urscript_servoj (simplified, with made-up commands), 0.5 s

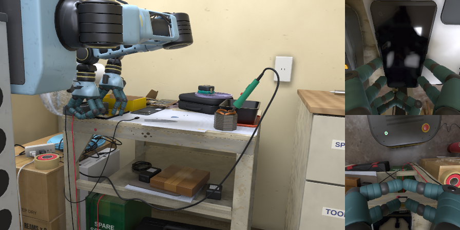R joints 93 28 -106 122 89 -76 9, 319 -43 617, -7 1 -100, 11 99 0, 0, tips 19 -6 108, 19 7 109, -19 11 109, -19 -10 109. L joints 88 -4 -97 65 -76 90 -30, 424 -74 639, -25 3 -97, -13 -99 0, 69, tips 18 44 131, 19 -42 131, -19 -37 131, -19 36 131. Torso joints 416. Base. Camera -550 -558 841, 95 24 -19, 25 -97 3
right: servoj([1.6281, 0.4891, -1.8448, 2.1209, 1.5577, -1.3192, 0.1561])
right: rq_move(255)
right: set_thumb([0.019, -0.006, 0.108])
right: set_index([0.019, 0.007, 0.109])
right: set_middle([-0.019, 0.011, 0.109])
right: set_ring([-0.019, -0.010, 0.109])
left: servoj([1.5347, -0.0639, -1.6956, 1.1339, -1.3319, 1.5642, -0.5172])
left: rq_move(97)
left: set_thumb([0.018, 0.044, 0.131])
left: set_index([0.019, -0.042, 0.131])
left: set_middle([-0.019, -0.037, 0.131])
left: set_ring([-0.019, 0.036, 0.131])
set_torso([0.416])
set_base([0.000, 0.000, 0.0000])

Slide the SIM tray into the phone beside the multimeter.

right: servoj([1.6261, 0.4935, -1.8420, 2.0958, 1.5642, -1.3218, 0.1263])
right: set_index([0.019, 0.005, 0.108])
right: set_middle([-0.019, 0.007, 0.107])
right: set_ring([-0.019, -0.007, 0.107])
left: servoj([1.5251, -0.0646, -1.6994, 1.1257, -1.3308, 1.5628, -0.5260])
left: rq_move(133)
left: set_thumb([0.019, 0.037, 0.131])
left: set_index([0.018, -0.034, 0.131])
left: set_middle([-0.019, -0.033, 0.130])
left: set_ring([-0.019, 0.032, 0.130])
set_base([0.000, 0.000, 0.0001])
